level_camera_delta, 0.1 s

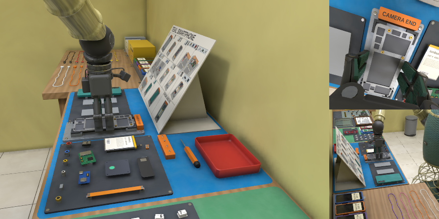R -172 331 691, 0 100 2, 23 2 -97, 80. Camera 359, 1 39 92, 100 -2 0

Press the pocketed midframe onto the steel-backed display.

R500515500500500500491
